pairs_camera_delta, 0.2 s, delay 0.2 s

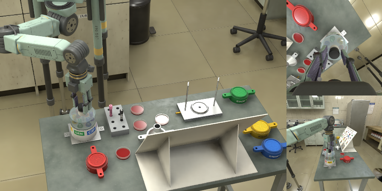R -233 35 1689, -2 74 67, -87 -34 35, 40. Camera 1317, 2 -74 -67

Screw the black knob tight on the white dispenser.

position x=+1 y=+0 z=+0 rotation rx=+1.2 ry=-38.2 rz=-34.8
